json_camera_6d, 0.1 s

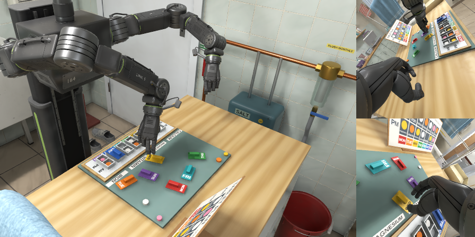R -85 98 974, -4 77 63, -18 62 -77, 23, tips 13 22 104, 20 57 105, 5 57 105, -8 34 55, -18 33 50. L 114 -106 1168, -5 83 56, 12 -55 82, 10, tips 15 -24 91, 15 -55 92, 5 -36 62, -8 -34 55, -18 -33 50. Base. Camera 699, 5 -82 -57
{"right": {"position": [-0.085, 0.098, 0.974], "rotation": [0.983, 0.145, -0.109, -0.176, 0.618, -0.766], "gripper": 0.023, "thumb": [0.013, 0.022, 0.104], "index": [0.020, 0.057, 0.105], "middle": [0.005, 0.057, 0.105], "ring": [-0.008, 0.034, 0.055], "little": [-0.018, 0.033, 0.050]}, "left": {"position": [0.114, -0.106, 1.168], "rotation": [-0.992, -0.108, 0.072, 0.120, -0.554, 0.824], "gripper": 0.010, "thumb": [0.015, -0.024, 0.091], "index": [0.015, -0.055, 0.092], "middle": [0.005, -0.036, 0.062], "ring": [-0.008, -0.034, 0.055], "little": [-0.018, -0.033, 0.050]}, "base": [0.000, 0.000, 0.000]}

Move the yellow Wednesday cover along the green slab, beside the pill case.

{"right": {"position": [-0.083, 0.101, 0.976], "rotation": [0.967, 0.188, -0.169, -0.250, 0.603, -0.757], "gripper": 0.023, "thumb": [0.013, 0.022, 0.104], "index": [0.020, 0.056, 0.105], "middle": [0.005, 0.056, 0.105], "ring": [-0.008, 0.034, 0.056], "little": [-0.017, 0.032, 0.049]}, "left": {"position": [0.114, -0.106, 1.168], "rotation": [-0.992, -0.108, 0.072, 0.120, -0.554, 0.824], "gripper": 0.010, "thumb": [0.015, -0.023, 0.091], "index": [0.015, -0.055, 0.092], "middle": [0.005, -0.036, 0.062], "ring": [-0.008, -0.034, 0.055], "little": [-0.018, -0.033, 0.050]}, "base": [0.000, 0.000, 0.000]}
